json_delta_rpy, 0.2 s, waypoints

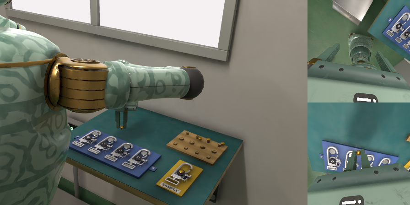R 467 -205 70, 1 0 -100, 13 -99 0, 14. L 318 99 199, 0 0 -100, 1 -100 0, 110. Camera -477 -493 629, 89 16 -42, 21 -98 6

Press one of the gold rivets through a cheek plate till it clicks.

{"right": {"position": {"x": -21.5, "y": 48.9, "z": 0.2}, "rotation": {"roll": 0.2, "pitch": 0.0, "yaw": 0.0}, "grip": 0.06}, "left": {"position": {"x": 0.1, "y": 0.1, "z": 0.0}}}
